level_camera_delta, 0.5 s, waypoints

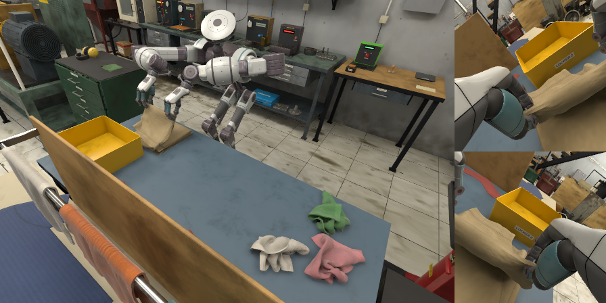R -448 670 1302, -6 99 -10, -56 -12 -82, 1, tips 23 50 151, 29 72 154, 6 71 154. L -269 669 1175, -6 99 -9, 63 11 77, 4, tips 23 -49 151, 29 -73 154, 6 -72 153. Base. Camera 825, 3 61 79, 100 -5 0

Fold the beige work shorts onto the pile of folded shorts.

R482420470504500497499t501520492i500482493m500492497 L483421468504500497496t501478491i500518493m501506498 B500500500
